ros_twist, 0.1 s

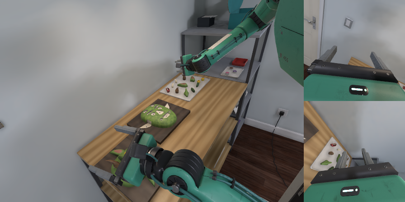R 411 -586 287, 57 -74 -35, 16 -32 93, 48. L 576 92 360, 95 -30 -7, -27 -93 23, 110. Base. Camera 374 339 688, 20 -80 -57, -98 -16 -13

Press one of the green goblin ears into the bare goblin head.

right_twist: {linear: {x: -0.052, y: -0.077, z: 0.001}, angular: {x: 0.58, y: 0.01, z: -0.98}}
right_gripper: {position: 0.041}
left_twist: {linear: {x: 0.002, y: 0.004, z: -0.001}, angular: {x: 0.00, y: 0.00, z: 0.00}}
left_gripper: {position: 0.110}
cmd_vel: {linear: {x: 0.000, y: 0.000}, angular: {z: 0.00}}
